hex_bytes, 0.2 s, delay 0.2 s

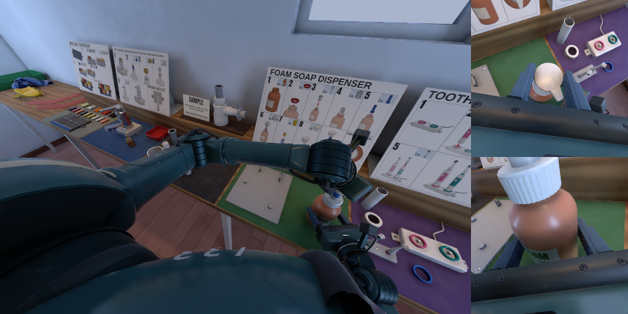R 292 492 253, -3 27 96, 100 -1 4, 75. L 290 338 252, 64 71 31, 44 0 -90, 43. Base. Camera 548, 0 69 72, 100 0 0

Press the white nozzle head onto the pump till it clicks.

8008008008008008006758298007D4800800800B33800800800
